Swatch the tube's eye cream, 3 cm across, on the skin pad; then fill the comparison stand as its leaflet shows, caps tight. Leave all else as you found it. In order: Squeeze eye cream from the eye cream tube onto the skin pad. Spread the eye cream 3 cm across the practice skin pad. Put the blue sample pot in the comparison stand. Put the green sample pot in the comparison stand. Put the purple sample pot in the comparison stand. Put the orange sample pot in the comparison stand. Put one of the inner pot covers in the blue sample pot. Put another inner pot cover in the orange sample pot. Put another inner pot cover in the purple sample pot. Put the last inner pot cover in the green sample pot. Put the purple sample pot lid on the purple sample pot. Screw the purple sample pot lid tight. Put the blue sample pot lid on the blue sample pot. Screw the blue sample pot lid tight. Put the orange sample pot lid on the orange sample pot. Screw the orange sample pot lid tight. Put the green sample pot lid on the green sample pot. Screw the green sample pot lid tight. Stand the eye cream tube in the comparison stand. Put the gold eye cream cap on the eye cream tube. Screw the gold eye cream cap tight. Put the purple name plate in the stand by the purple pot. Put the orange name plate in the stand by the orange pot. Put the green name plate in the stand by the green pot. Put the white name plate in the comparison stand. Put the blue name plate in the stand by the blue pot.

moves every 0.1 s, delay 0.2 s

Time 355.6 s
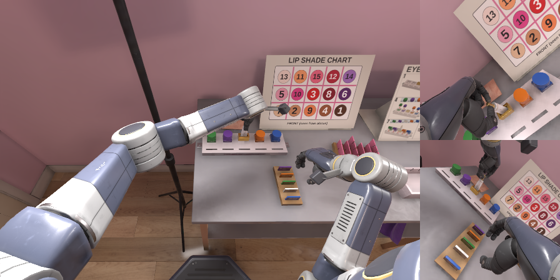C553 R581643322500600499481501598043t514518624i523576625m507576626r490540566l479539560e561635240 L537642372500600498490498401000t517465606i518442608m506456574r490460566l479461559e465589308 E500553

Lt501497497i501505496m500500498r500500498l500499499
Lt502491494i502509493m500500497r500500497l500500497
Lt502487492i503511492m500500497l501500497
L499499499500511500500t501489494i502510494m500500497r500500497l501500497e490499502
L499500499500527499500t500492497i501508497m500500497r500500497l501499497
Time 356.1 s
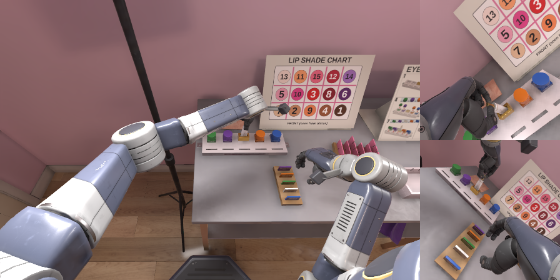C553 R581643322500600499481501598043t514518624i523576625m507576626r490540566l479539560e561635240 L537642372500600498490498401000t518464605i520445607m506456572r490460564l479461558e465588308 E500553

L498500500500536499500t500493497i501507497m500500497
L499499500500539499500t501491496i502508496m500500497r500500497l500500498
L500500500500538499500t501489494i502510494m500500497l500500498
L500500500500537499500t501488493i502511493m500500497r500499497l500500498
L500499499500537499500t501486492i502513492m500500497l500499498
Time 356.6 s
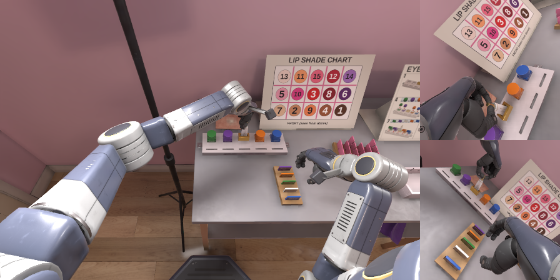C553 R581643322500600499481501598043t514518624i523576625m507576626r490540566l479539560e562635240 L537642373499600498439498421000t518464606i519445608m507456568r490460560l479460554e456590309 E500553

L500499499500537499500m500500497r500499498
L500499499500529499500t501485491i501514491r500499498l500499499
L500499499500515499500m500499498l500499499
Lt500492496i502508496m500499500r500499500
L498499499500500500500t499500500i499500500m500500501r500501501l500501501
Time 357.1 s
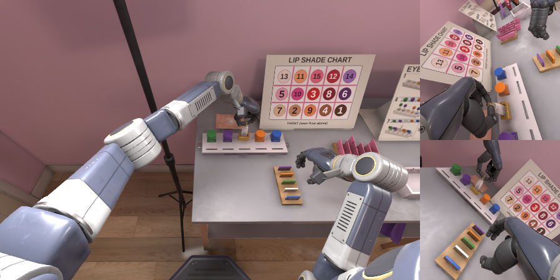C553 R581643322500600499481501598043t514518624i523576625m507576626r490540566l479539560e561635240 L538642373500600498405499470000t519464606i519445608m507456564r490459557l479459551e464587309 E500553

L498500499500498500500t499502500i499499500l500501501
L499500498500497500500t499504501i499497500
L498499499500489501500t500501500i500499500e490502500
L498499499500475501500t500501500i500498500
L498499498501467500500t499501500i499495500m500501503r500500502l501500502
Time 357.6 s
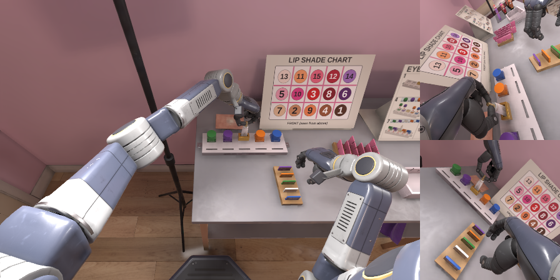C553 R581643322500600499481501598043t514518624i523576625m507576626r490540566l479539560e561635240 L538642373500600498406499467002t519467607i519443608m507456564r490460558l478460552e461588309 E500553

L498499498501465500500m500500506l501501504
L498499498500464501500m500500506r500499505l500501503e498496502
L499499498500463501500m500500506r500500504l500501505
L500499498500463500500m500500502r500500502
L500499498500462500500m500500502r500500502l501500504
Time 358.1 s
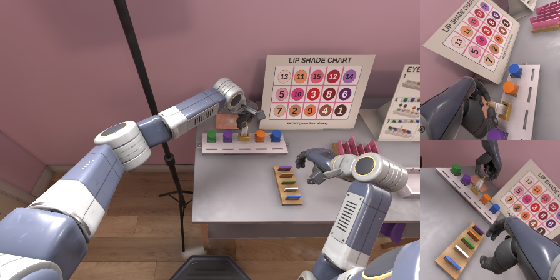C553 R581643322500600499481501598043t514518624i523576625m507576626r490540566l479539560e562635240 L537642373499600498443498418005t518468607i518438608m507456570r491459561l478461555e457588309 E500553

L499499498500468501500m500500502r500500502
L499499498500483501500
L499499499500495500500r499500502
hold
Lr500500501
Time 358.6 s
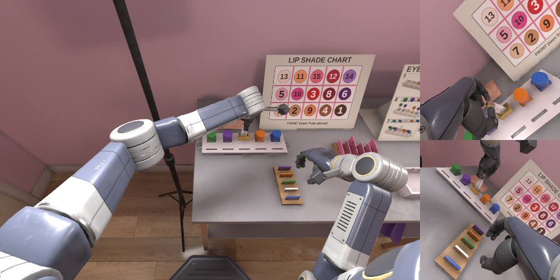C553 R581643322500600499481501598043t514518624i523576625m507576626r490540566l479539560e561635240 L537642372500600498490498400006t518468607i518438608m507457574r491459565l479461560e464587309 E500553

hold
Li500501500
Lt500499500
Lt500498500i501503500
Lt500495500i501506500
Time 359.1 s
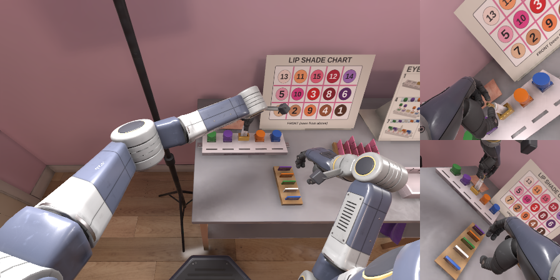C553 R581643322500600499481501598043t514518624i523576625m507576626r490540566l479539560e561635240 L537642372500600498490498401005t518468607i518438608m507457574r490459566l479461560e464587309 E500553

hold
Li501506500
Lt500503499i501506499
Lt500499497i500505497l500500499
Lt501491494i501508493m500500497r500500497l500500497
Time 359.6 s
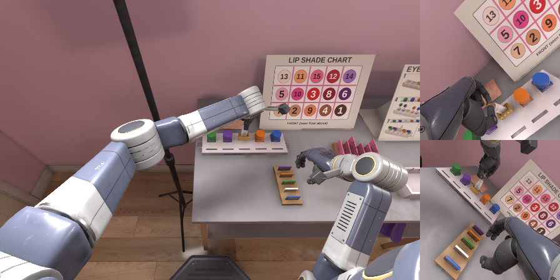C553 R581643322500600499481501598043t514518624i523576625m507576626r490540566l479539560e561635240 L537642372500600498490498401000t518464607i519444609m507457574r490459566l479461560e465587309 E500553

Lt502484491i502511491
L499499498500501500500m500500497
L499500499499516500500t501488494i502511494m500500497r500500497l501499497e488499502
L500500500499535499500t500493497i500507497m500500497
L499499500500542498500t499492496i500508496m500500497r500500497e476502502
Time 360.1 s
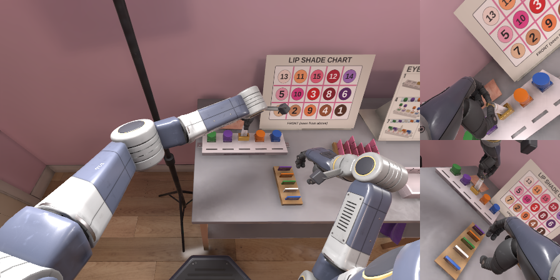C553 R581643322500600499481501598043t514518624i523576625m507576626r490540566l479539560e561635240 L537642372500600498486498401000t518464606i520445607m507457571r490460563l479461557e462587309 E500553

L499500499500540498500t500490495i501509494m500500497r500500497l500500498
L499500500500538499500t500488494i503511493m500500497l500500498
L500500500500536499500t500487493i503513492m500500497r499499497l500500498
L500500500500536498500t499486492i502514491m500500497l500499498
L500500499500528498500i503514490m500499498
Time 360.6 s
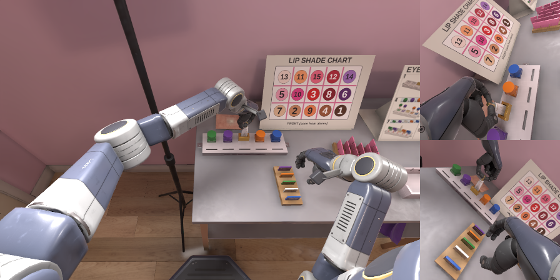C553 R581643322500600499481501598043t514518624i523576625m507576626r490540566l479539560e561635240 L538642373499600498423498436000t520464606i519445608m507456566r491460559l479460553e457588310 E500553

L500499499500514499500r500499499l500499499
Lt499492496i502508495
Lt499500500i499500500m500501501r500500501l500501501
L499500498500499500500t500502500i499499500r500501501l500501501
L499500498500497500500t500504501i499497500
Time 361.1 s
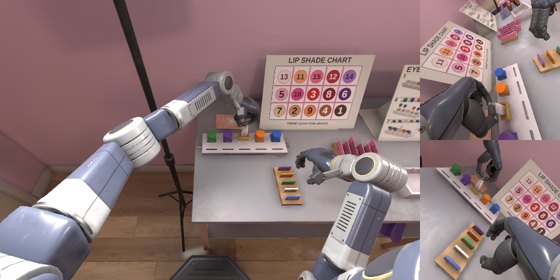C553 R581643322500600499481501598043t514518624i523576625m507576626r490540566l479539560e561635240 L538642373500600497407499464000t521464606i520445608m507456563r490458557l478459551e461587309 E500553

L498499499500489501500t500501500i500499500
L498499499500476501500t500502500i500498500
L498499498500467501500t499502500i499495500m500500504r500500502l501501502e490514495
L498499497501462501500t498502500m500500506r500502503l501501504e502523490
L499499498501459501500m500500506r500500506l500501503e513520489
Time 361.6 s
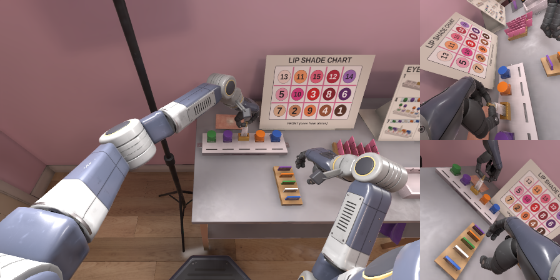C553 R581643322500600499481501598043t514518624i523576625m507576626r490540566l479539560e561635240 L538642373499600497419498441002t520467606i518443608m507457564r490459558l478460552e457591308 E500553

L499499499500456501500t498500500m499500506r500500504l500500502
L499499498500455501500r500500503l500500502
L499499498501467501500i500500499r500500502
L499499499501486501500r500500502
Lm500499501l500500502
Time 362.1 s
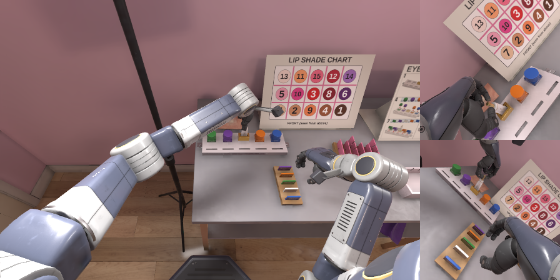C553 R581643322500600499481501598043t514518624i523576625m507576626r490540566l479539560e561635240 L537642372501600498484498401006t518468606i518438609m506457573r490460564l478461557e466595305 E500553

Lr500500502
Lr500500501
Ll501500501
hold
L499499498
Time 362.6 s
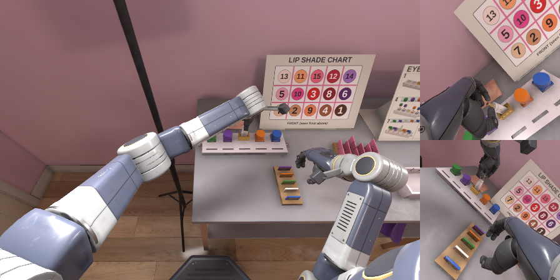C553 R581643322500600499481501598043t514518624i523576625m507576626r490540566l479539560e562635240 L537642372500600498490498401006t518468606i518438608m506456574r490460566l478461559e467594305 E500553

L499499498
hold
hold
Lt500499500i500501500
Lt500496499i501504499m500500499r500500499l500500499
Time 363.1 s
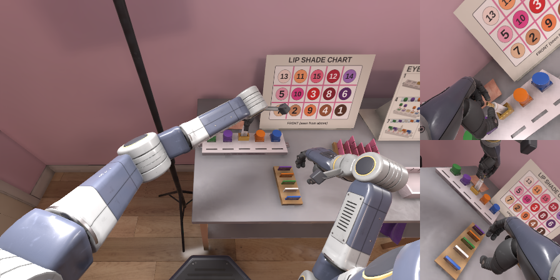C553 R581643322500600499481501598043t514518624i523576625m507576626r490540566l479539560e561635240 L537642372500600498490498401006t518468606i518438608m506456574r490460566l479461560e467594305 E500553

Lt500495500i501505500m500500501r500499500l500501500
Lm500500501l500500501
Li500504501m500500501r500500501l500500501
Lt500501500i500505500
Lt500501499i500502499
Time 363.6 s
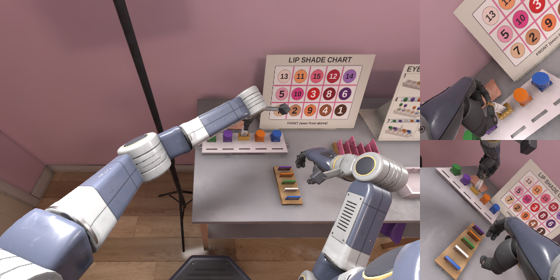C553 R581643322500600499481501598043t514518624i523576625m507576626r490540566l479539560e561635240 L537642372500600498490498401000t518464606i519442608m506457574r490459566l479461560e467594305 E500553

L499499499t501495496i502506495m500500497r500500497l500500498
Lt501488492i502510492l501500497
L499499499500503500500t501486492i502512492m500500497
L500499499500520499500t501486493i502513493m500500497r500500497l501499497
L500500500500538499500t501487494i502512494m500500497
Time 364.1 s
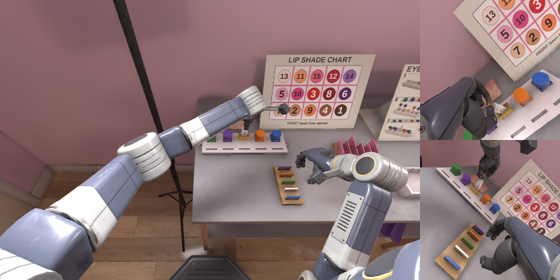C553 R581643322500600499481501598043t514518624i523576625m507576626r490540566l479539560e561635240 L537642372500600498489498401000t518464605i519445607m506456572r490460564l479461558e466595305 E500553

L499500500500543499500t500490495i501510495m500500497r500500497l500500498e479499504
L499500500500541499500t500488493i502512493m500500497r500500497l500500498
L499500500500540498500t500487492i502513491m500500497l500500498
L500499500500539498500t500486492i503514491m500500497r500500497l500499498
L500499500500535499500t499485492i503515491m500500497l500499498
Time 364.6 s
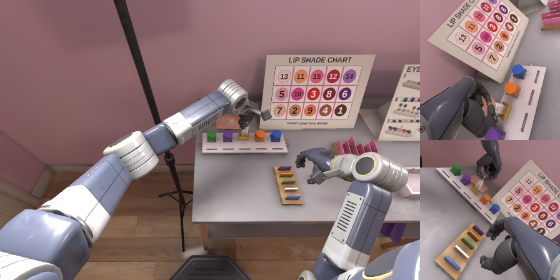C553 R581643322500600499481501598043t514518624i523576625m507576626r490540566l479539560e562635240 L538642372499600498429498429000t520463606i519445608m506456567r491460560l479460554e459595306 E500553

L500499499500521499500r499499498l500499498
hold
Lt497487492i503514491m500499499l500499499
Lt497486491i503515490r500499499l500499499
Lm500499499
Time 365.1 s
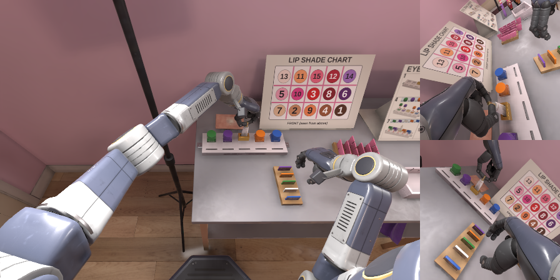C553 R581643322500600499481501598043t514518624i523576625m507576626r490540566l479539560e561635240 L538642373500600498407500463000t521463606i519444608m506456564r490459557l478459552e463591307 E500553

Lr500498499
Li503515489
L498500499
hold
hold
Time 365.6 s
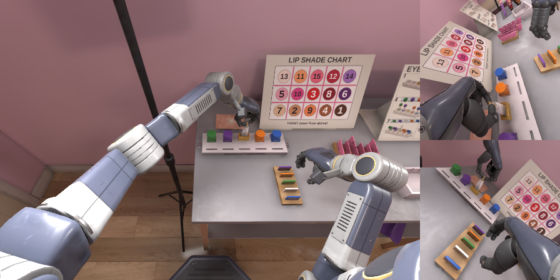C553 R581643322500600499481501598043t514518624i523576625m507576626r490540566l479539560e561635240 L538642373500600498407499463000t521463606i519444608m506455563r490457556l478458551e463591307 E500553

Lt498487492i502515490
Lt498493497i501508496
Lt500501500i499500500
Lt500502500i500498500
Lt500503500i500497500
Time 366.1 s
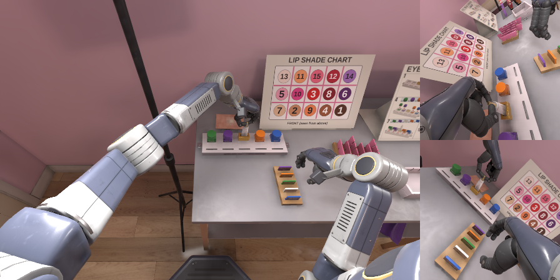C553 R581643322500600499481501598043t514518624i523576625m507576626r490540566l479539560e561635240 L538642373500600498407500463000t521463606i519444608m506455563r490457556l478458551e462591308 E500553

Lt500504500i500496500
Lt499506501i499494500m500501503r500501502l500501502
Lt498503500m500501507r500501504l500501503
Lt497501500m500502507l501502506
Lm500500507r500501506l500501504
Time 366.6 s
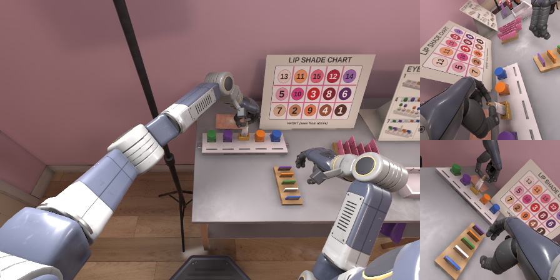C553 R581643322500600499481501598043t514518624i523576625m507576626r490540566l479539560e561635240 L538642373500600498407499463006t521469607i519439608m506456564r490458557l478459552e463591307 E500553

Lm500500505l500500503
Lr500501505l500500502
L499499499500498500500i500500499r500501503
L499499499500497500500m500500501r500500502
Lr500500501l501500501
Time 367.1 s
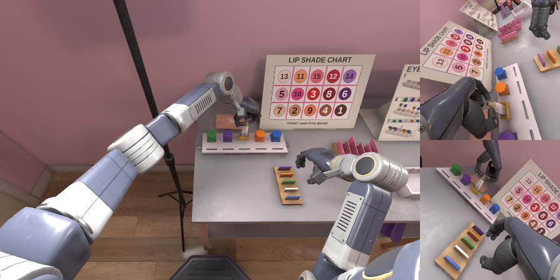C553 R581643322500600499481501598043t514518624i523576625m507576626r490540566l479539560e561635240 L538642373500600498407499463007t518469607i518437608m506457573r490460565l478460557e462591307 E500553

hold
hold
R497502504500501500500t501504500i500495500m500494499 L499497498t499501500l500501501
R494504509500503500500t501511500i500489500m500487499 L499494498
R491506514500506500500i500489500m500487499 L499492499
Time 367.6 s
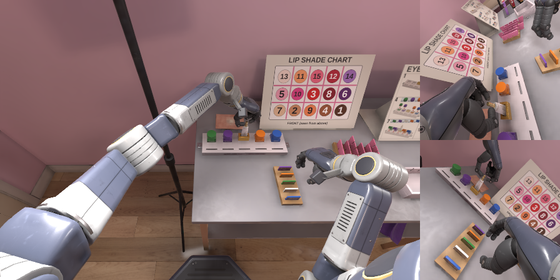C553 R581643322500600499481501598043t514518624i523576625m507576626r490540566l479539560e562635240 L538642373500600498408499461007t518469607i518437608m506457574r490460566l479460559e462592307 E500553

R488508518501508500500t500510500i500488500m500488500 L499490498t500502500i499498500
R488509520501509499500t500508500i500495500m500495500 L494488492500499500500t500502500
R489508519500509499500t500502500i500495500m500497500 L488488485500497500500e476507499
R491506514500506500500t500502500m500499500 L480492475500494500500
R493504509501503500500i500499500m500499500 L474496466500492500500
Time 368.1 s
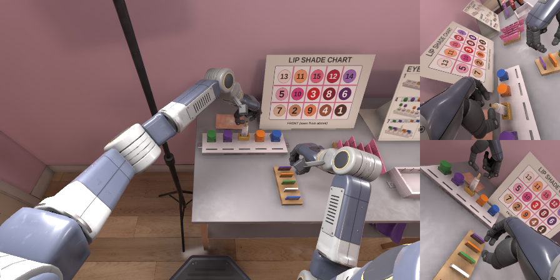C553 R576648331500600499494501600014t515532624i524561625m507560625r490540566l479539560e563635242 L536637371500600498409499459010t517471606i517435608m506457574r490460566l478461559e456593307 E500553

R496501504501502500500t500506498i500497499m499496499r500500498l500500498 L470498461500491500500
Rt500501500i500499500m500499500r499500500l500500499 L468499459500490500500
Rt500506498i500496499m500497499r500500499 L466500460499488501500
R500500499t500499501i500501500m500502500r500500501l500500501 L464500462499487501500e470522471
Rt500502500i500499500m500499500 L461500465500486501500e472522468
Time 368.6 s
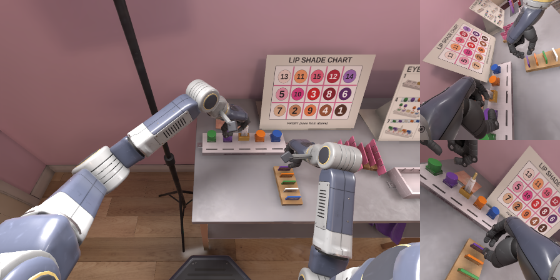C553 R574649335500600499499501600008t515535623i524558625m506558625r490540565l478539559e564634243 L521635351501600499417500444011t517471607i517435608m506457574r490460566l478461559e435608296 E500553

Rt500497502i500502501m500502501 L459501468500486501500e476523464
L457501470499485501500e481522461
L456501471499485501500e485521457
L455501473499485501500e489520454
L454501474499485501500e495519451
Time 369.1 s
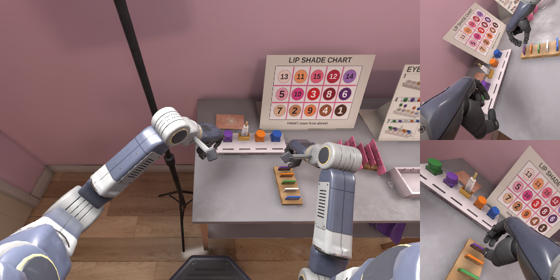C553 R574649335500600500499500600009t515534625i524559625m506559625r490540566l478539560e564635243 L500635334501600500435500424011t517471607i517435608m506457574r490460566l478461559e423621274 E500553

L453501476499486501500e501518449
L452501478500486501500e508516448
L451501482500486502500e513512452
L450501487499487502500e513507460
L449502495499489501500
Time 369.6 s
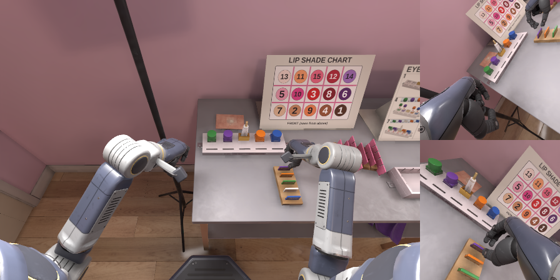C553 R574649335500600500499500600010t515534625i524559626m506559625r490540566l478539560e564634243 L474635321501600501459501409011t517471607i517435608m506457574r490460566l478461559e426630245 E500553

L451504502499490501500
L459509505499492501500
L469514504500494501500
L483516502500496501500
L494514500500498500500e498498490
